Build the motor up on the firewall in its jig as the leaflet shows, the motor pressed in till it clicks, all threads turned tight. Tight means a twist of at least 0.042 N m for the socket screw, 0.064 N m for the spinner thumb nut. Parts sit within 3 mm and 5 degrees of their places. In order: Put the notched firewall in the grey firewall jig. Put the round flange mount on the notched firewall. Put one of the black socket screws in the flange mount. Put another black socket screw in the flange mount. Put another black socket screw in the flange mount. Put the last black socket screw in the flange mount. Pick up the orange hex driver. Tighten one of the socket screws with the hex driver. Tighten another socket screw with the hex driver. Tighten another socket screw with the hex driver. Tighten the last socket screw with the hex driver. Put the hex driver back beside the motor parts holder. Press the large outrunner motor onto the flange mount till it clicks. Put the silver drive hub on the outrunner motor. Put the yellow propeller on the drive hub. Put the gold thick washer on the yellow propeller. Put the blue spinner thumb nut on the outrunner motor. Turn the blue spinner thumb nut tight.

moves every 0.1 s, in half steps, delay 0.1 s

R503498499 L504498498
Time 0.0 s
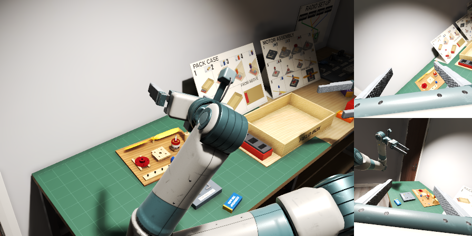C534 R625628464402507481481494598128e734696476 L505601420475529592594531516128e488657341

R503494499 L504494498
R503484499e500486500 L504484498e500486500
R504468498e498472499 L503468499e500470500
R504452498e500454500 L503450499e500454500
R504436498e497440505 L503434499e498436496
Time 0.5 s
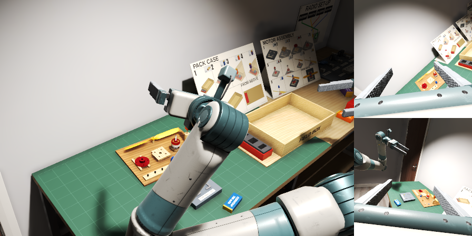C534 R625625464402507481481494598128e734692477 L505599420475529592594530516128e488653341

R503430499e496432509 L504428498e497428493
R503430499e497434508 L504430498e498430496
R501436498e498438503 L504434498e499438497
R501438498e500442500 L501438498e500442500
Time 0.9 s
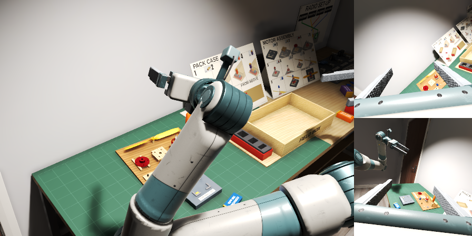C534 R625614464402507481481494598128e733682478 L505588420475529592594530516128e488643340

R504440498e499442497 L501438498e502444501
R504438498e499442497 L502438497e502442501
R504438498e499442497 L504438498e501442503
R503438499e501440498 L504436498e500440500
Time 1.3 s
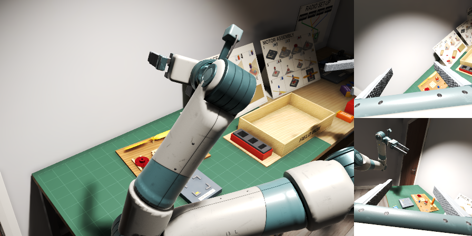C534 R625606464402507481481494598128e733673478 L505579420475529592594530516128e488634340

R503438499e501442498 L504438498e499440502
R503442499e501444496 L503442499e501444503
R504452498e503452488 L503450499e503456507
R504468498e502468489 L503466499
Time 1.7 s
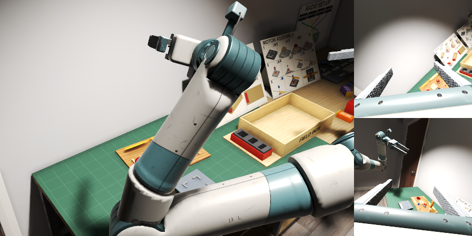C534 R625597464402507481481494598128e734664477 L505570420475529592594530516128e488625341

Re503484492
hold
hold
hold
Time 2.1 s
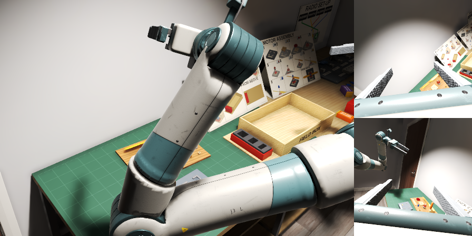C534 R625594464402507481481494598128e734662476 L505568420475529592594530516128e488623341

B500500503
B501500510
B502499521
B504499533
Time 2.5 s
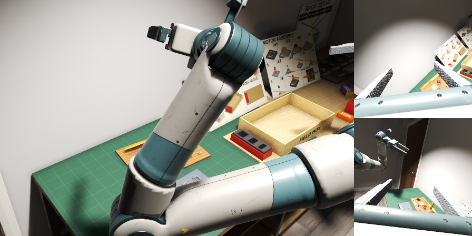C534 R623594464402507479479494598128e731662479 L504567418473529592594531517128e489623337

B505499543
R501498498 B506499552
B507498561
B508498569
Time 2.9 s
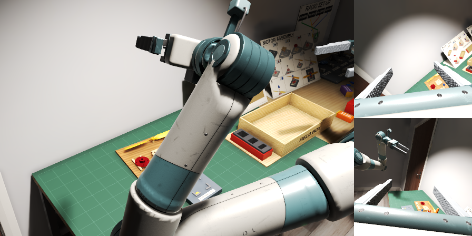C534 R610594462406507467467494594128e713662491 L498568401462529588591530529128e494623316

B508498575
B509498579
B509498583
B510498585
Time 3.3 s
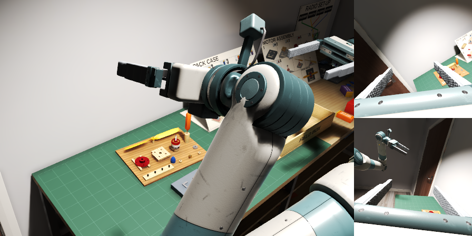C534 R586594452417507445445494583128e682662505 L492567366442529576581530551128e507623286

B510498585
B510498584
B509498581
B508498577
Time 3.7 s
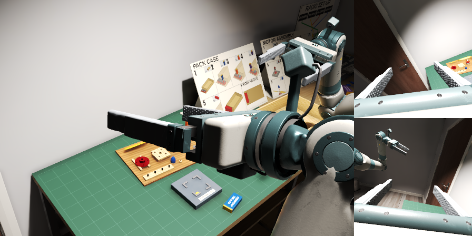C534 R566594438432507427426494568128e647662512 L495568332425529560567530568128e529623258

B508498571
B507499564
B506499556
L503498502 B505499547
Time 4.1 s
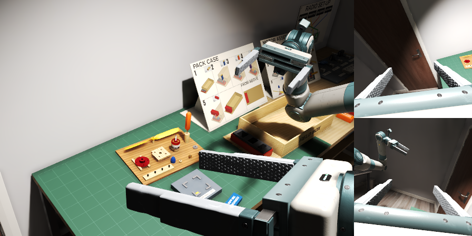C534 R554594425445507417416494554128e619662511 L502567308416529546554530578128e550623239

B504499537
B503499526
B502499515
hold
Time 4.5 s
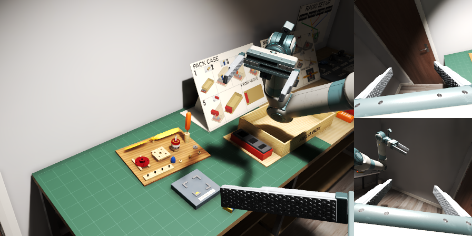C534 R548594416454507412411494546128e606662510 L508568295412529538546530583128e560623233

hold
hold
hold
R494504508504506498460 L503510521501514498460
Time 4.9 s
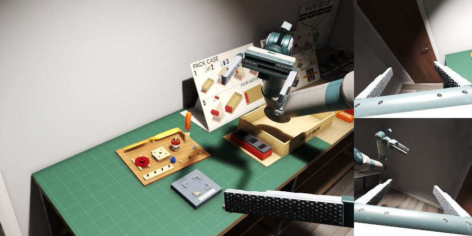C534 R548594416454507411411494546128e606662510 L508568295412529538546530583128e560623233

R493506510505508496460 L502522537504524498460
R495506511504508498460 L503522538504526498460
R498502506503504499475 L502514526503516499475
L504504512500508500500
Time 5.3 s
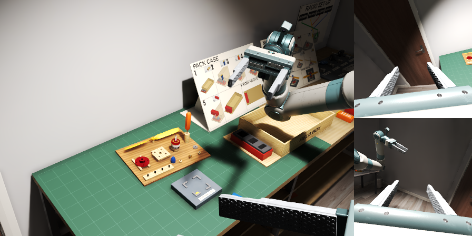C534 R547595417451510413413495549070e607661511 L508571300417530547555529578070e558628236

hold
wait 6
R506498502 L506496502
hold
R505498503 L506496502
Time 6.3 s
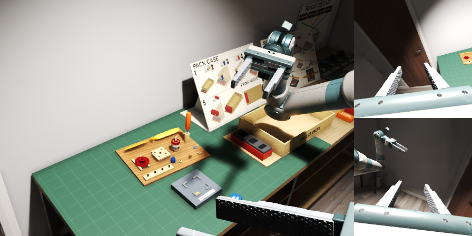C534 R547595417451510413413494549070e607661511 L508571300418530548556529578070e558628236

R505498503
hold
hold
hold
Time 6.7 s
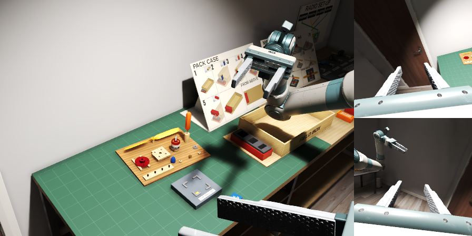C534 R547595418451510413413494549070e607661511 L509571300418530548556529578070e558628236

R489504505499502497500 L504510519501512498500
R472510513502506494500 L502526540502526497500
R445522526503514488500 L501548568503536495500
R422532537507520483500 L498566590504540493500
R406544548507526478500 L496580608504542493500
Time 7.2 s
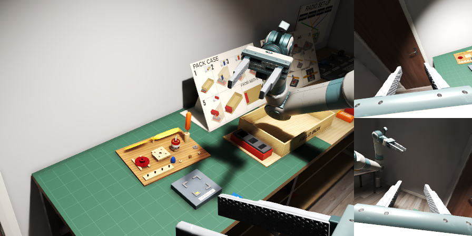C534 R542597420448513415415497552070e606660512 L509575306425531558566527571070e556635240

R400552556509530475500 L496586618504542493500
R401558562509532472500 L497590620503544495500
R404560566509534472500 L499592621503544495500
R407562568509536472500 L499592621503544495500
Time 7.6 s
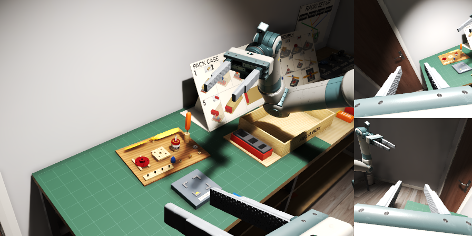C534 R527605428439523424423505564070e605657513 L507589323441532574580523555070e554649250

R413562570510536473500 L497594620502542494500
R419564571510536473500 L497594620502542494500
R424564572510534473500 L498594619502542494500e490572584
R430562573510534473500 L499594617501542491500e489568586
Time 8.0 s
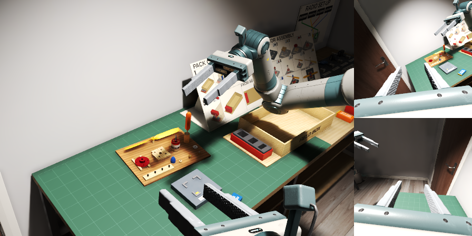C534 R513615438431536438437512577070e603655514 L507603342460533586591520535070e553661261

R434562574512534472500 L499592617500542493500
R442562577510534471500 L499592617500542493500
R447562576510536471500 L499594617499542494500
R454560577510536473500 L499594614499542494500
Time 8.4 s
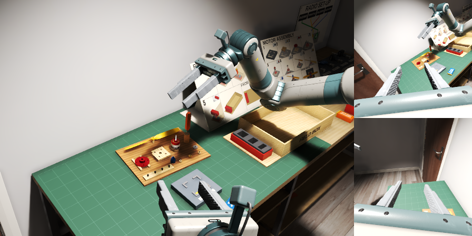C534 R503624450428550452454516587070e600652515 L506618360481533592598516514070e552670274

R459560576510534473500 L497594613499542494500
R466558576510534473500 L498594611497542493500e475530592
R472558575510534473500 L498594611497542493500
R477556574512534472500 L498594611497542493500
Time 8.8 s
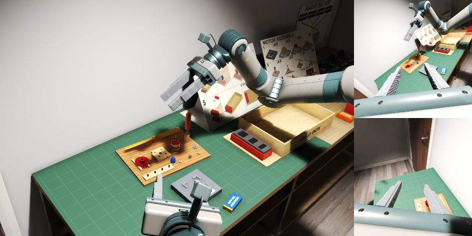C534 R496634462429562468473517595070e598649515 L506632377504534594599513491070e549675288

R483554573512534472500 L498592611497542493500
R490552573510534471500 L497594609496542495500
R497550570509534472500 L497594609496542495500
R502546569509534472500e480488494 L496594608496540495500e459492605
